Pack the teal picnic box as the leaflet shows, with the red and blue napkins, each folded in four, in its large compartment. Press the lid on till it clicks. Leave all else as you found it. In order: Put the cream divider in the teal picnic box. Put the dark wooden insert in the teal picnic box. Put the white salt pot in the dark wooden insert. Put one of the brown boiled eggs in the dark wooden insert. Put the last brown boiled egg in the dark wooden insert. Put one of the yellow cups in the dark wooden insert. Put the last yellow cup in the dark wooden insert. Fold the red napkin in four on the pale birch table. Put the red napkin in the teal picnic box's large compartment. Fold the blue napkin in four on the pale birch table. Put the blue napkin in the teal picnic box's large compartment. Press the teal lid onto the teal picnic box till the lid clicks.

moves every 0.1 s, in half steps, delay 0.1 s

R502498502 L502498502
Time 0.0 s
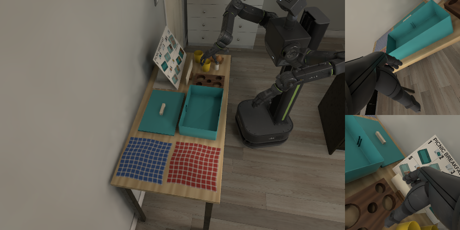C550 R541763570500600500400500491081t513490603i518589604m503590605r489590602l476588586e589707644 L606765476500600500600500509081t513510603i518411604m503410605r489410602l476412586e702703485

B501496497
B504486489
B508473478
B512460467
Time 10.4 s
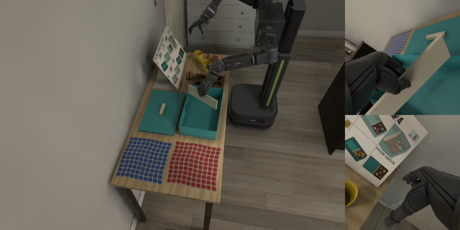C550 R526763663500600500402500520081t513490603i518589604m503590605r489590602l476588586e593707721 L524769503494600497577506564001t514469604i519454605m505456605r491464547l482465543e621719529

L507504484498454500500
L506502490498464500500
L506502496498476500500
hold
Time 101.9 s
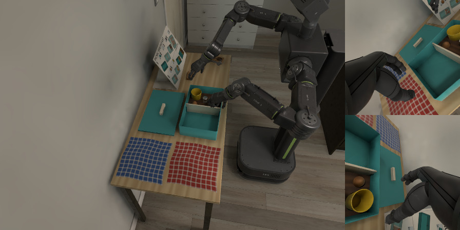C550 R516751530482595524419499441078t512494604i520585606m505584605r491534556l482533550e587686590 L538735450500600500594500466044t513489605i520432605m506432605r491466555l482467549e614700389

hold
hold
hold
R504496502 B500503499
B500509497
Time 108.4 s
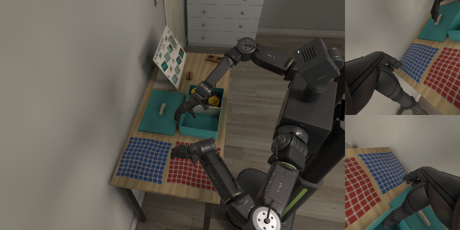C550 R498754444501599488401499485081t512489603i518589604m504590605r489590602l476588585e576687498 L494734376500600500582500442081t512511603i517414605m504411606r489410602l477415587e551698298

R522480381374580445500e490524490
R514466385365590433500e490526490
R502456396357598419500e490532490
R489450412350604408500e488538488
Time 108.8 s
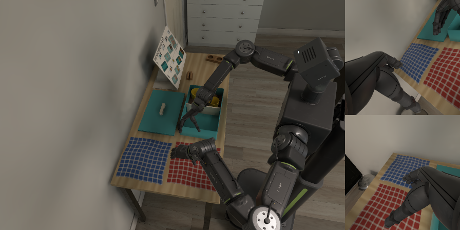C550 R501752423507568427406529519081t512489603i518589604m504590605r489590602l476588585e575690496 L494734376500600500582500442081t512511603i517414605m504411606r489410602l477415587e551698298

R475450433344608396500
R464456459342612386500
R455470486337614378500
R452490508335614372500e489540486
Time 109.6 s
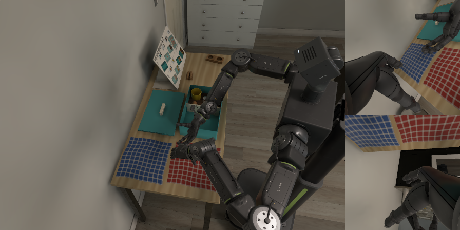C550 R487741414410476464504579438081t512489603i518589604m504590605r489590602l476588585e572700492 L494734376500600500582500442081t512511603i517414605m504411606r489410602l477415587e551698298

R510596548344618388500e491532480
R528604545352620397500e493532482
R543606538364620409500e493532480
R555604532377618419500e493528480
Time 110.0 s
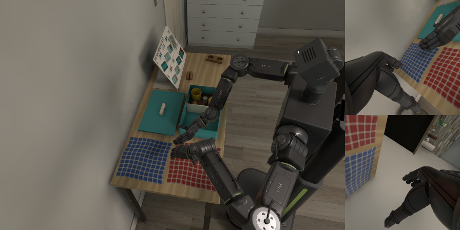C550 R486758423410538524476505403081t512489603i518589604m504590605r489590602l476588585e570706490 L494734376500600500582500442081t512511603i517414605m504411606r489410602l477415587e551699298

R563598526389616428500e493524480
R567588522404612438500e495522484
R567576518420606447500e495518484
R567566514434596454500e495518484
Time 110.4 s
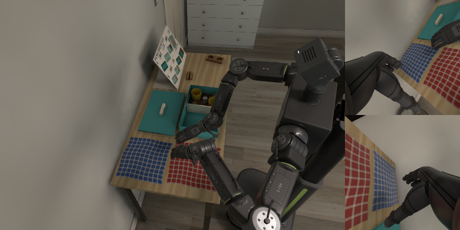C550 R497776428457586526419475447081t512489603i518589604m504590605r489590602l476588585e570710488 L494734376500600500582500442081t512511603i517414605m504411606r489410602l477415587e551698298

R562556510449586462500e497518486
R554544508461574469500e498514488
R546534506471560475500e498508490
R536524505479544483500e498506492
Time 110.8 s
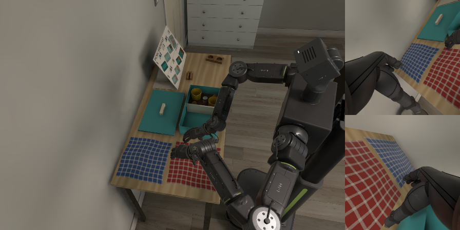C550 R507786430488599509401488501081t512489603i518589604m504590605r489590602l476588585e570713486 L494734376500600500582500442081t512511603i517414605m504411606r489410602l477415587e551698298

R524514503488528488500e498506492
R514506501494516494500e498502494
hold
hold
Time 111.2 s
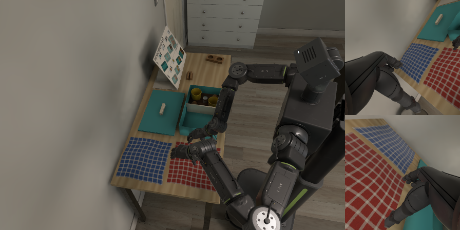C550 R512790430498600501402497522081t512489603i518589604m504590605r489590602l476588585e570714485 L494734376500600500582500442081t512511603i517414605m504411606r489410602l477415587e551698298

hold
hold
R502514502t500505501i500495501m500495500r500494500l500497502 L506520504500496500500t500490501i500504500m500504499r500505500l500505503
R502530502t500510501i500490501m500489500r500489500l500492504 L508546506500492500500t500485501i500509500m500510499r500511500l500510504
R502542500t500512501i500487501m500488500r500487500l501492504 L512578510500486500500t500485501i500509500m500512500r500512500l500511504
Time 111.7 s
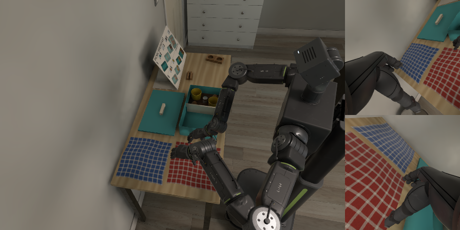C550 R512790430498600501403498523081t512491604i518587605m504588605r489588602l476587586e569714485 L494735376500600500582500443081t512508604i517415606m504412605r490411602l477416588e551699298

R504540500t500513500i500489500m500488500r500487500 L517604513500482502500t500488500m500513500r500512500l500509502
R502528500t500512500i500489500m500488500r500487500l500493503 L519620517500478502500t500494500i500507499m500513500r500512500l500507501
Rt500504500i500499500m500495500r500495500l500493502 L521630517502478502500t500494500i500510499m500511500r500510500l500505500
Rt500506500i500497500m500498500r500495500l500490502 L521632517502476502500t500495500m500505500r500505500
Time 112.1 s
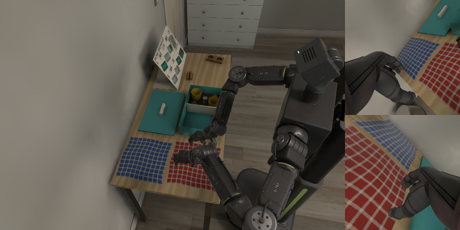C550 R512796430498600501403498523053t513506604i518572606m504573605r489571602l477579590e570718483 L496750378500600500587500450052t512492604i517426606m504428605r490427602l477429592e550702298

Rt500502500m500498500r500498500l500497500 L521634517502476502500m499503500r500503500
Rt500504500i500496500m500495500r500497500l500496500 L521636517500476502500t500496500m500501500
Rt500503500i500496500 L521636517500476502500t500499500m500501500
Rt500506500m500499500 L521632517500478502500t500496499i500503500m500501500
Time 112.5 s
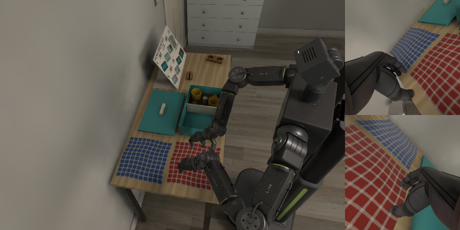C550 R512797430498600501403498523046t513511605i518569606m504569606r489567602l477570592e570719483 L498771380499600501593501462040t512487604i517434605m503434605r490433602l477432592e548715301

Rt500501500m500499500l500499500 L519622517500478502500t500501500i500500501m500500501
L517600513500482502500
L512576512500486502500
L508546506m500500499
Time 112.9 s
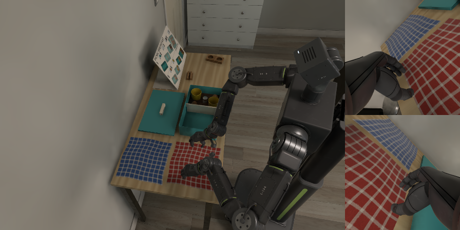C550 R512797430498600501403498523040t513514605i518566606m504566606r489566602l477568592e570719483 L501791383499600501596501474039t512486604i517434606m504434606r490434602l477432592e549730306

L506522504
hold
hold
hold
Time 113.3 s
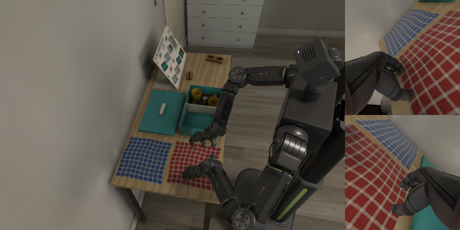C550 R512797430498600501403498523041t512513605i518566606m504566605r489566602l477568592e570719483 L502797384498600501597502477040t512487604i517434606m504434605r490434602l477432592e550735308

R500514504 L500514502
R498530506500498500500e510536498 L496528504498498500500
R496544508e514546495 L496542506
R496548506 L498548506
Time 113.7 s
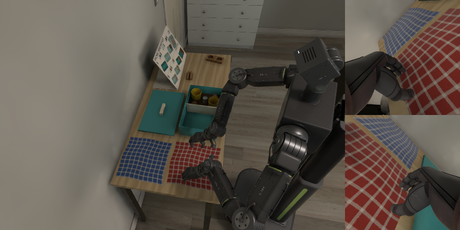C550 R512800430498600501403498523041t512513605i518566606m504566605r489566602l477568592e570721483 L501800384498600501597502477040t512487604i517434606m504434605r490434602l477432592e550736309

R498544504 L500544504
R502538502e510536490 L502538502
Re508528494
R504512500 L502512500
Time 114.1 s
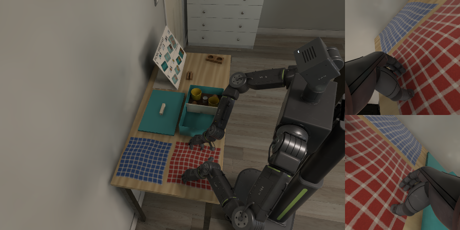C550 R511807431498600501402498522041t512513605i518566606m504566605r489566602l477568592e572727482 L501807385498600500597502478040t512487604i517434606m504434605r490434602l477432592e551741311

Rt500502500i500497500m500497500r500497500l500497500 L502506500t501497500i500504499m500502500r500503500l500503500
Rt500504500i500495500m500495500r500495500l500495500 Lt501495500i500506499m500504500r500505500l500505500
Rt500504500i500494500m500495500r500495500l500495500 Lr500505500l500505500
Ri500494500m500495500r500495500l500495500 Li501504500m500504500r500505500l500505500
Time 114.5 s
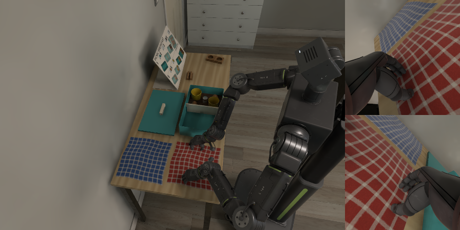C550 R511807431498600500403498522036t512514604i518563606m504562605r489563602l477564592e573729481 L501807385499600500597501478035t512486604i517439605m504437605r490437602l477436592e551741312

Rt501504500i500494500m500495500r500495500l500495500 Li501504500m500504500r500505500l500505500
Rt501505500i500494500m500495500r500495500l500495500 Lt500495500m500504500r500505500l500505500
Rt501500500i500493500m500495500r500495500l500495500 Lt501500500i500504500m500504500r500505500l500505500
Ri500493500m500495500r500495500l500495500 Li500503500m500504500r500505500l500505500
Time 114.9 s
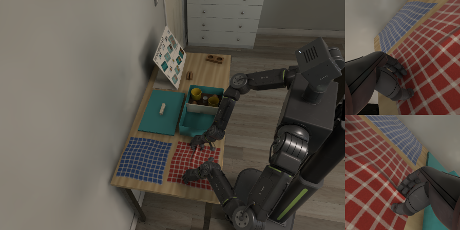C550 R511807431498600500403498522029t512515604i517556606m504556606r489557602l477558592e573729481 L501807385499600500597501478031t512486604i518443605m504442605r490443602l477442592e551741312

Ri500493500m500494500r500495500l500495500 Lt501500500i500504500m500504500r500505500l500505500
Ri500492499m500494500r500495500l500495500 Li500504500m500504500r500505500l500505500
Ri500497499m500494500r500495500l500494500 Li500504500m500504500r500505500l500505500
Rm500494499r500495500l500494500 Li500504500m500504500r500505500l500505500
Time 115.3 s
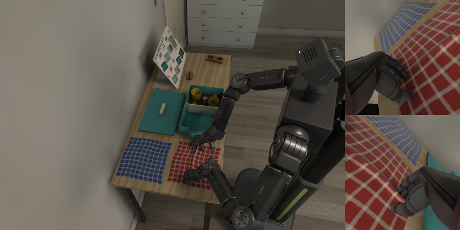C550 R511807431498600500403498522022t512514604i518549606m504549606r489550602l476552592e573729481 L501807385499600500597501478027t512487604i518448605m504447605r490450602l476448592e551741312

Rm500495500r500495500l501494500 Li500504500m500504500r500505500l501506500
R502506502m500495500r500495500l501494500 Li500504500m500504500r500505500l501506500
Rm500495500r500495500l500494500 Li500504500m500504500r500506500l500506500
Rm500495500r500495500l500495500 Li500504500m500504500r500506500l500506500
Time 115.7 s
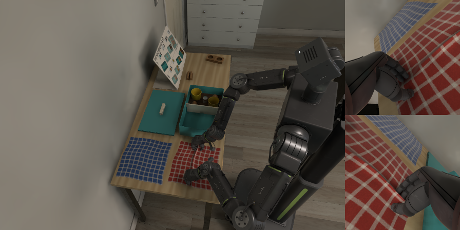C550 R511807431498600500403498522018t512515604i518549605m504543605r489544602l477544592e573729481 L501807385499600500597501478022t512487604i518452605m504452605r490456602l477455592e551741312

Rt500505500m499500500r500497500l500499500 Li500505500m500504500r500505500
Rt501511499i500496499m500500499r500498500l501500500 Li500505500m500504500
Rt501517497i500493498m500499498 Li500505499m500504500
Rt502519496i500492497m500496498r500499500l500499500 Li500505498m500505500
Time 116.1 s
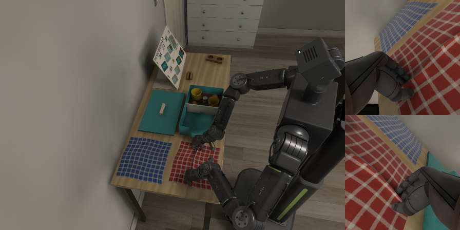C550 R511807431498600500402498522012t513519604i518547605m503540604r489540602l477542592e573729481 L501807385498600500597502478017t512487604i518457606m504457605r489461603l477460592e551741312

Rt501514497i500493498m500496499r500498500l500498500 Lm500505500
Lt501492500i499499501m500499500
Rt500508498m501496499 Lt501485498i499501500m500499499
Rt500509498i499496499m501495499 Lt502479496i499505498m500501498
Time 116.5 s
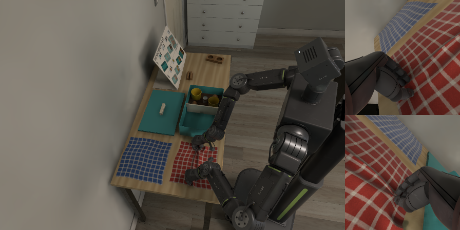C550 R511807431498600501403498522000t514530602i518542603m503538604r489538602l477540592e573729481 L501807385499600500597501478013t512485604i518460605m504460605r489462603l477460592e551741312

R502500502i499495499 L502502500t502480496i499508497m500504499
R502484502 L502484500
R504468502t500510497i499494498 L502466500m500503499
R504454500i499493498 L500452500t501488497i499508496m500504499e488472488
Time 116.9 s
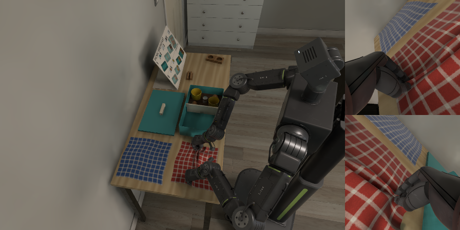C550 R511807431498600501402498522000t514530603i517542604m504537605r489538602l477540592e573729482 L501807385499600500597501478000t513473603i517461604m504462604r489462603l477460592e551741312

R504450500 L502450502
R504462500t500511496 L504464502t502487496
Ri500492497
hold
